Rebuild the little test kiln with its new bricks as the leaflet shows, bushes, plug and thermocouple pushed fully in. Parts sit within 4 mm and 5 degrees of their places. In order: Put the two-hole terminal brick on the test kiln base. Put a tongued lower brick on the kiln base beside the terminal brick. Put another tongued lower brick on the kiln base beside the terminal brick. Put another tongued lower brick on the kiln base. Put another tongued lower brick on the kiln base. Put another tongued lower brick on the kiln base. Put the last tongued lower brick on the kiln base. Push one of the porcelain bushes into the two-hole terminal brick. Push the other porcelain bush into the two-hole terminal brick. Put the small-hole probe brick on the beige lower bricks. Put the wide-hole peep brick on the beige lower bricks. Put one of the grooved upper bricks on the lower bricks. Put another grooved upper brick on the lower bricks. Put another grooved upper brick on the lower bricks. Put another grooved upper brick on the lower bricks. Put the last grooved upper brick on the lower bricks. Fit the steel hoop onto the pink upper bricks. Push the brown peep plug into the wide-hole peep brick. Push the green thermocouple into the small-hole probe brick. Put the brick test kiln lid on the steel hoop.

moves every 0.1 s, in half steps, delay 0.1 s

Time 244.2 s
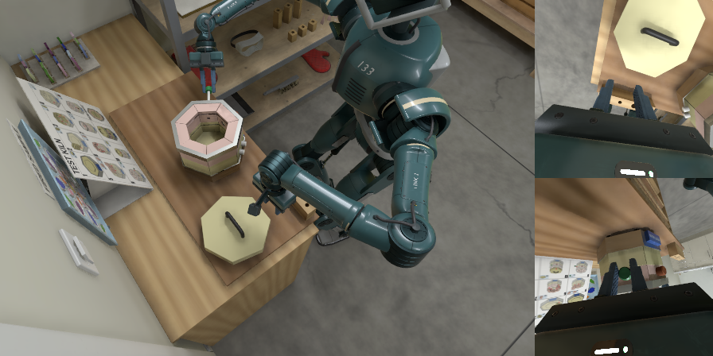C563 R457736451503564423600501505021e515690535 L511724340501600500432500574036e572662297

R500500492
R500500492
R500500490
R502500488
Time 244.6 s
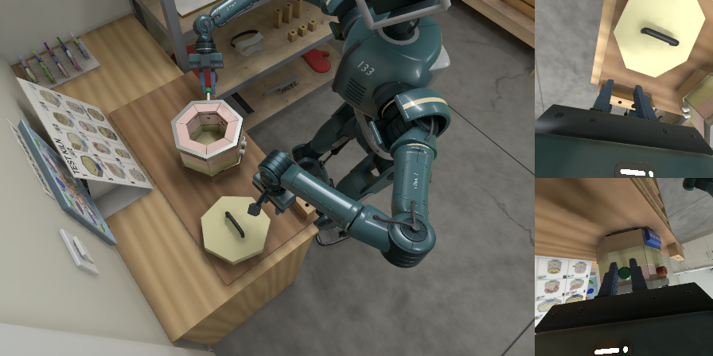C563 R457736449504565424600501506021e514690534 L511724340501600500432500574036e572662297

R502500486
R502500484
R502500480
R502500476
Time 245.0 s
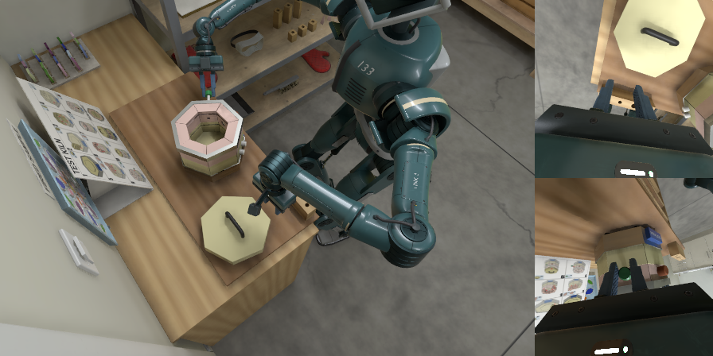C563 R457736445504565424600501506021e513690533 L511724340501600500432500574036e572662297

R502500472
R502500472
R502500472
R504500472
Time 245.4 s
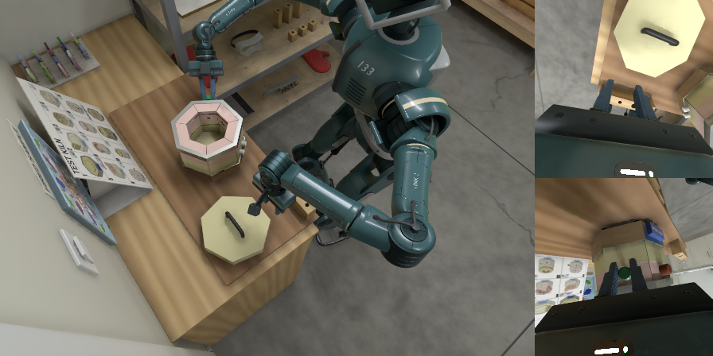C563 R457737440504565424600501506021e511691530 L511724340501600500432500574036e572662297

R504500474
R502500480
R500500484
R500500488
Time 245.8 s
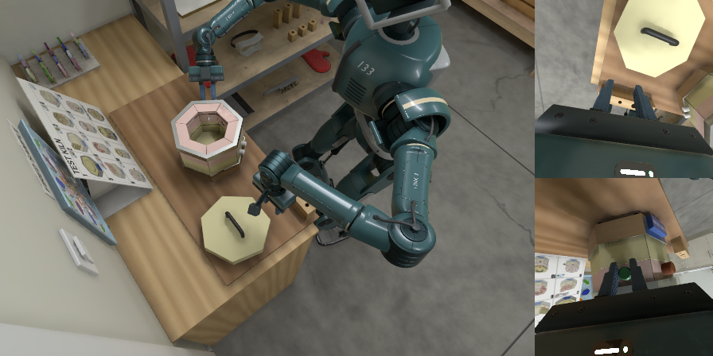C563 R458737435504565424600501506021e509691527 L511724340501600500432500574036e572662297

R500500492
R500500496
hold
hold
R500500498500500500511
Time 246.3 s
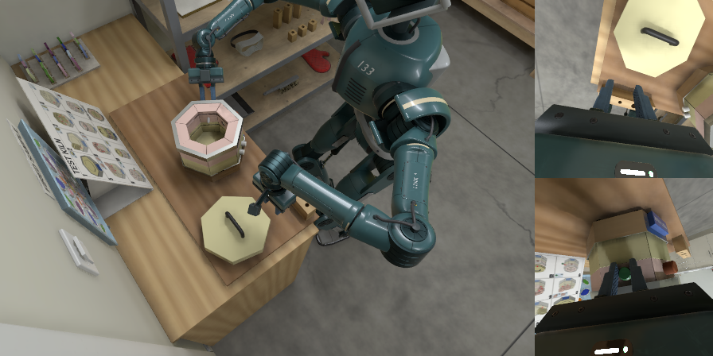C563 R458737433504565424600501506021e509691527 L511724340501600500432500574036e572662297

hold
hold
hold
R500494506 L496498500500494500492
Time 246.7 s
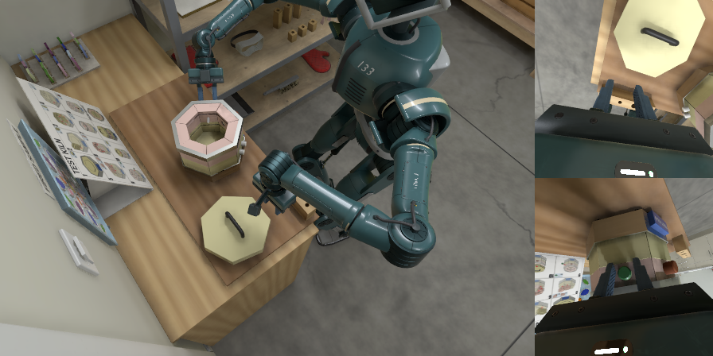C563 R458737433504565424600501506032e509691527 L511724340501600500432500574036e572662297

R498486516 L488496498500484500500
R498476530502500500500 L482496496500476500500
R501470540 L478496496500470500500
R509468548510500500500 L472496496500458500500
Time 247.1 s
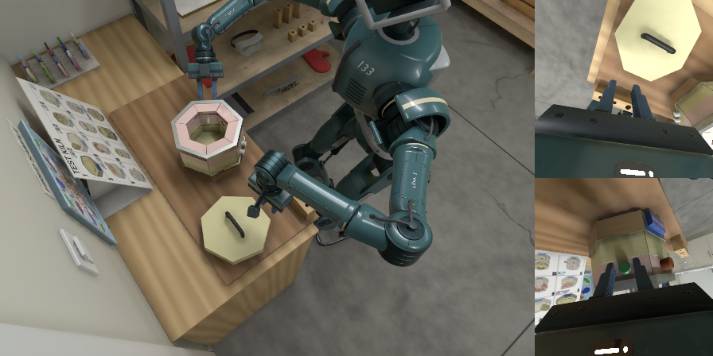C563 R457733437504566425600501506032e510690529 L508724340501600500423500564028e570662297

R517472554522500502500e516456530 L466498495500442500500
R529470568536500503500 L458504493500428500500e468490515
R539462589548500503500 L448510493500418500500e464488517
R546464605556500503500 L442526493500412502500
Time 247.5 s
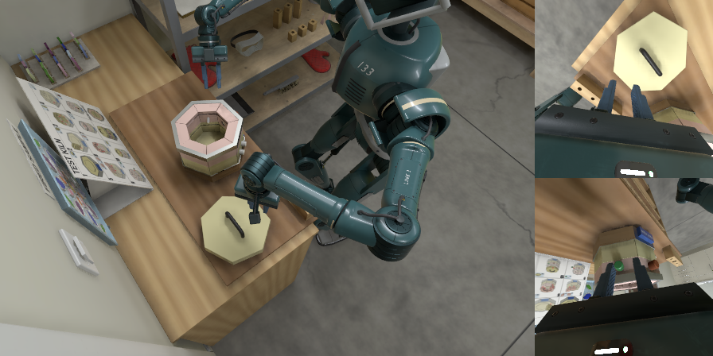C563 R462726450503579438600501506032e514681535 L500724338501600501403501524028e565661299

R550476615560500503500 L442550491500410502500
R548490609558500503500 L446564491500416500500
R540498595552500503500 L452564493498424500500
R531502576542500501500 L462552495498440502500
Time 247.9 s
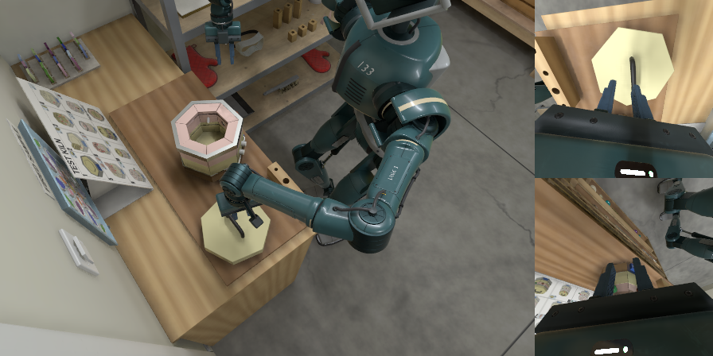C563 R473722473500597475600501506032e521673542 L488734337501600501408502462028e555662304

R527504560532500499500 L474536496500460502500
R521504546524500500500 L486520498500480502500
R517506536518498500500 L494506500500492500500
R510504524510498500500 L500500500500498500500
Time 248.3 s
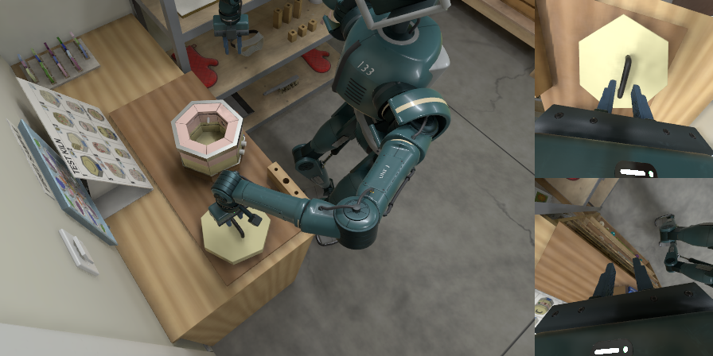C563 R478723485500600496600500506032e525672545 L483741336501600501420501440028e550666307

R506502510504500500500
R502500502
hold
hold
L500510500500502500500
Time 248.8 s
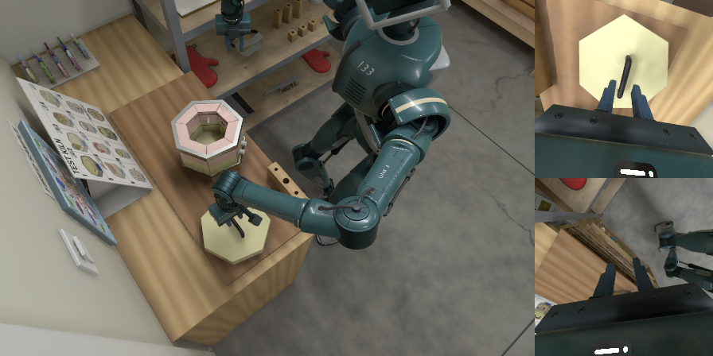C563 R479723487500600499600500506032e526672546 L484741336501600501421501439028e550666307

L500520500e494500504
L500528500
L500526500
L500528500
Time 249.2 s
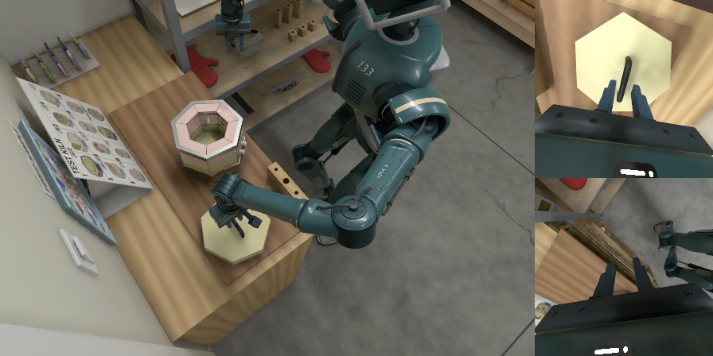C563 R479723487500600499600500506032e526672546 L483745336501600501420501440028e549666307

L500526500
L500524500
L500520500
L500512500
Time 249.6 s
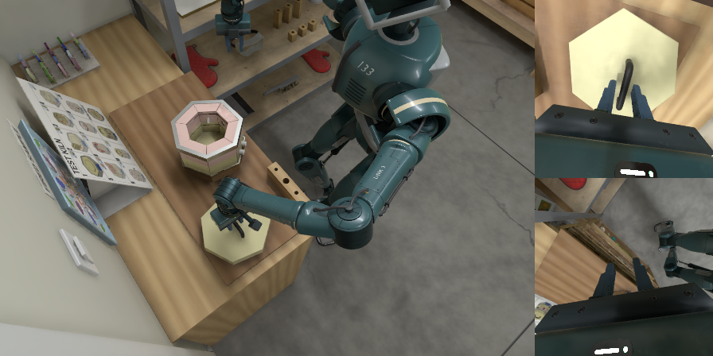C563 R479723487500600499600500506032e526672546 L484750336501600501420501440028e548669308

hold
hold
L500500500500500500472
hold
hold
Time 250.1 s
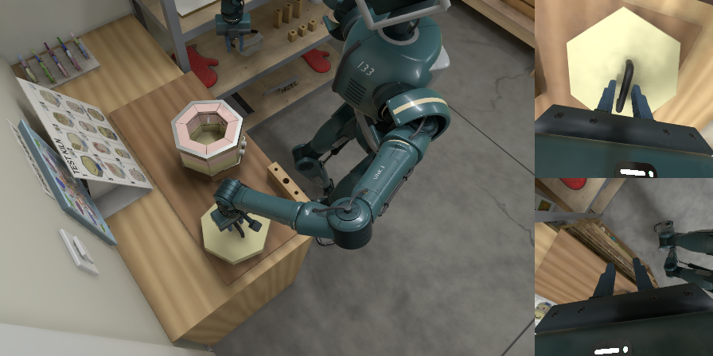C563 R479723487500600499600500506032e526672546 L484751336501600501420501440024e548669308

hold
hold
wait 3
L498482502
L498460506
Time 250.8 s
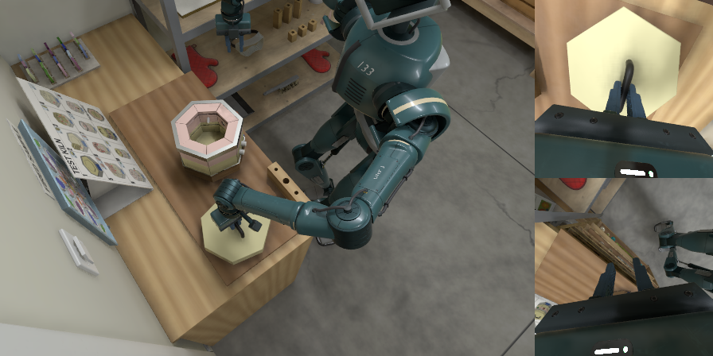C563 R479723487500600499600500506032e526672546 L484751336501600501420501440012e548669308

L492424516
L490390526
L489378532
L489380532
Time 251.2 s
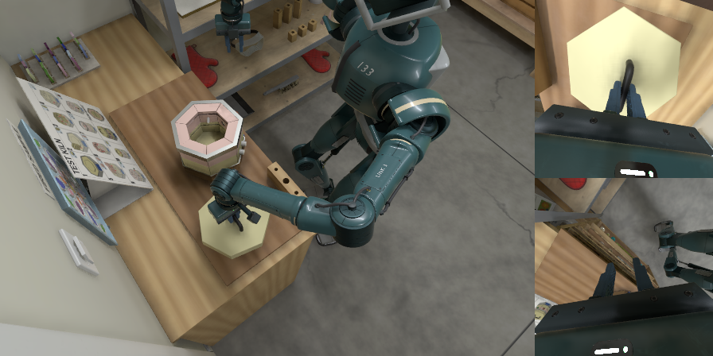C563 R479723487500600499600500506032e526672546 L483739339501600501420501440012e548664308

L490386530500498500500e492452518
L489386532e490446524
L487392540
L483404550
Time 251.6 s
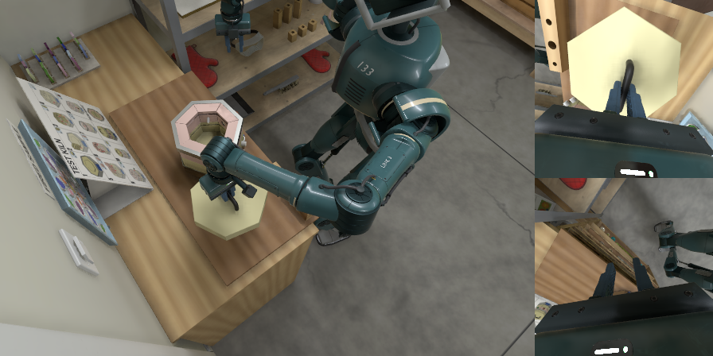C563 R479723487500600499600500506032e526672546 L480715346502600500421502439012e547654312

L475432572500498502500
L469464593500496502500
L468484605500496500500
L466490607500496500500
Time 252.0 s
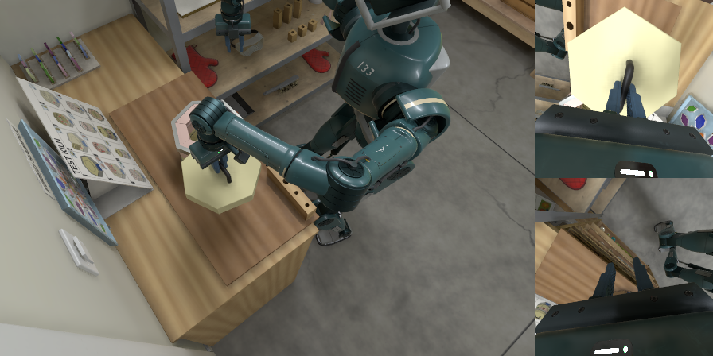C563 R479723487500600499600500506032e526672546 L475701363501600500422501438012e537648325

L466494609e449492581
L466494609500498502500e453494587
L466494607500496502500e457498593
L468494605e462504595
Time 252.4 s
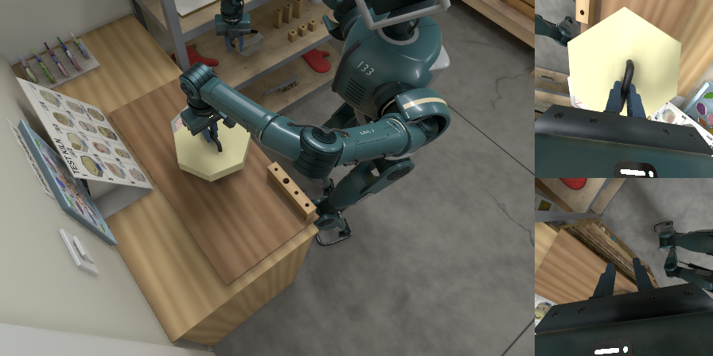C563 R479723487500600499600500506032e526672546 L468701383502600500423501436012e528647339

L472496594500498502500e467508591
L475500578500498502500e475512580
L485510548e483514552
L492516522e492510522
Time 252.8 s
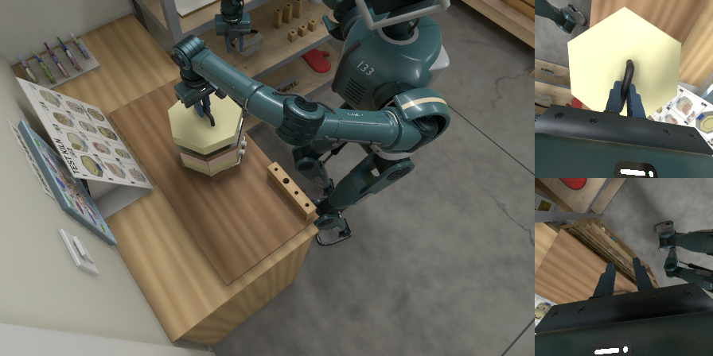C563 R479723487500600499600500506032e526672546 L462702403501600500425501434012e522649358

L498510504e496506506
Le498500502
hold
hold
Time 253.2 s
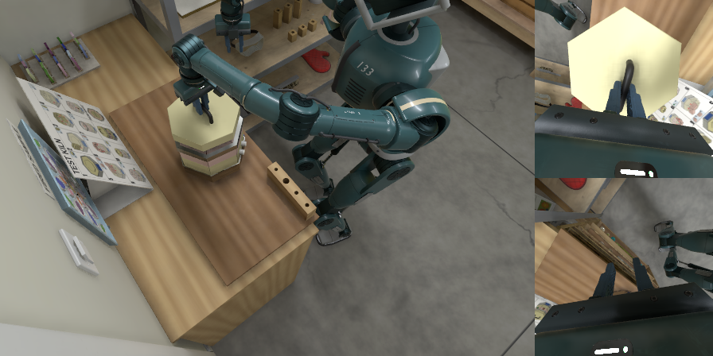C563 R479723487500600499600500507032e526672546 L461705406501600500425501434012e520651361

L502494498
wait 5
L502492500
hold
hold
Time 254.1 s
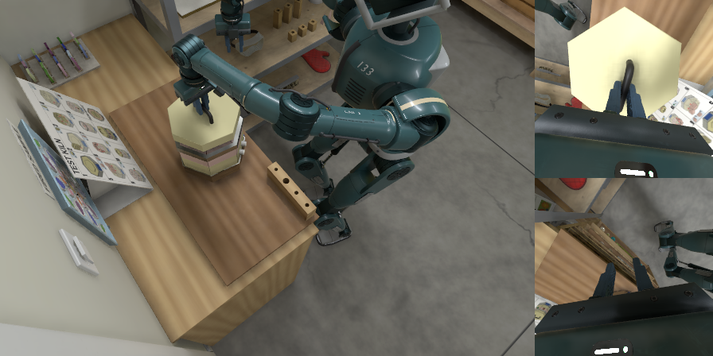C563 R479723487500600499600500506032e526672546 L461705406501600500425501434012e521651360

L502500500500498498500
L502506500502496496500
L504508502502496496500
L502506500
L502506500
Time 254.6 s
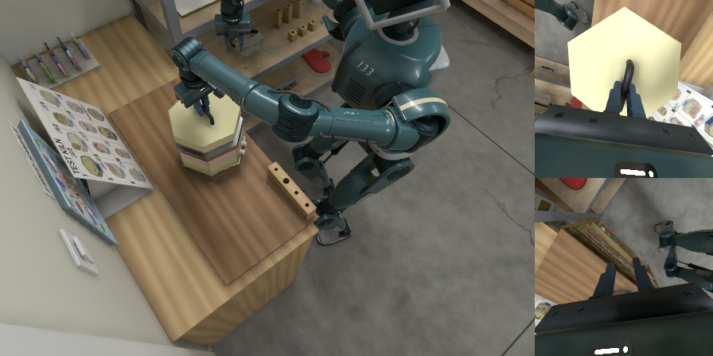C563 R479723487500600499600500506032e526672546 L461707406503600501426503433012e520653360

L500508500
L500508500
L502508500
L502506500
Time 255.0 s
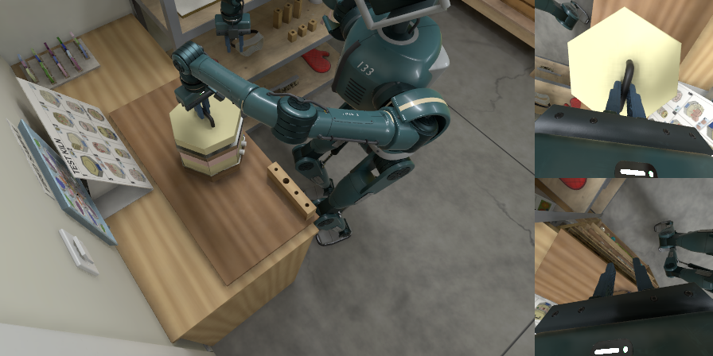C563 R479723487500600499600500506032e526672546 L461710406503600501426503433012e520654360

L502504502
hold
hold
hold
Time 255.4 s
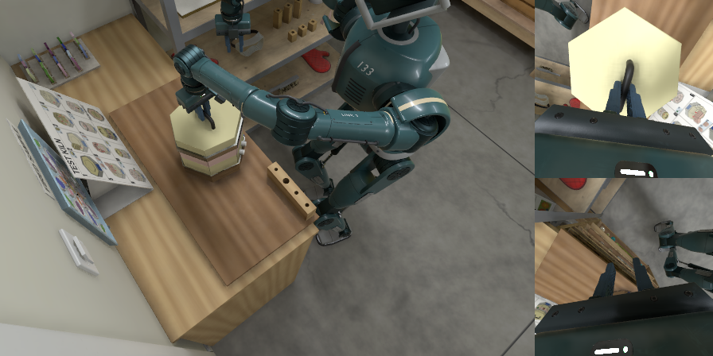C563 R479723487500600499600500506032e526672546 L461712406503600501426503433012e519655360

L502500500500500500510
hold
hold
hold
L500494500
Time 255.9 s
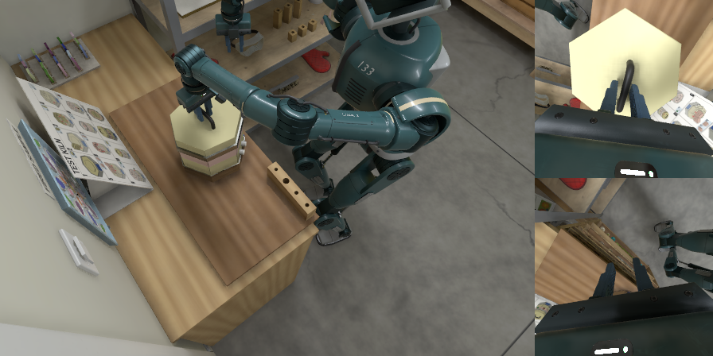C563 R479723487500600499600500506032e526672546 L462712406503600502426503433022e520654360

L500478500
L500456498500500500538
L502438496
L512440482
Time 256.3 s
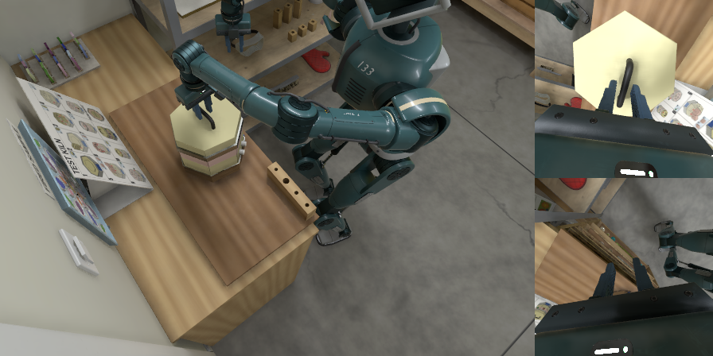C563 R479723487500600499600500506032e526672546 L461707406503600502426503433030e520653360

L525460458
L541480433
L551490415e538476403
L557492407e548478401
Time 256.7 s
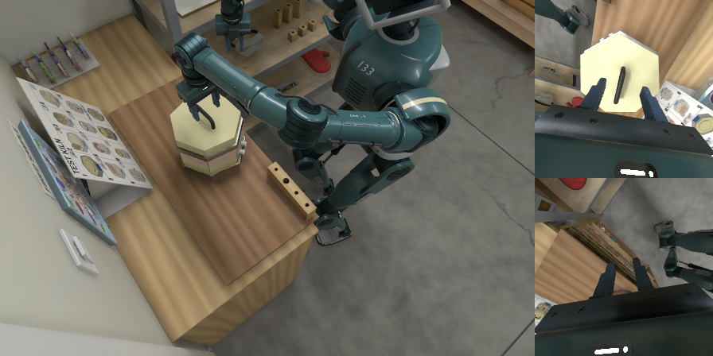C563 R479723487500600499600500506032e526672546 L466698398503600501426503433060e524647351

L556494405
L556494405
L555496407
L547496423
